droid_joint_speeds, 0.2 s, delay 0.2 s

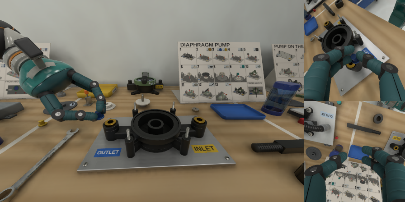R joints 143 93 -115 97 -63 98 97, 404 -399 322, 1 -1 -100, -33 94 -1, 27, tips 0 -23 146, 12 22 147, -12 22 147. L joints 88 75 -96 106 -25 48 145, 389 122 99, -20 -78 -59, -77 50 -40, 4, tips 0 12 145, 12 -8 145, -12 -11 147. Torso joints 476. Base. Head 0 25. Camera 200 0 212, 91 0 -42, 0 -100 0

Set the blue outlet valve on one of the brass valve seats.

[0.00, 0.00, 0.00, -0.01, 0.00, 0.00, 0.00, 0.78, 0.000, 0.000, 0.000, 0.000, 0.000, 0.000, 0.000, 0.000, 0.000, 0.00, 0.00, 0.00, -0.01, 0.00, 0.00, 0.00, 1.00, 0.000, 0.000, 0.000, 0.000, 0.000, 0.000, 0.000, 0.002, 0.005, 0.000, 0.000, 0.000, 0.00, 0.00, 0.00]
